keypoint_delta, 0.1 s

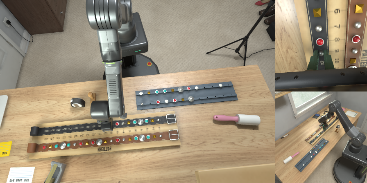R -187 889 239, 0 100 0, 9 0 -100, 13. Base. Camera 928, -5 90 43, 100 5 0

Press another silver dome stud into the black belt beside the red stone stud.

R499500499498501519502501482 B500500500
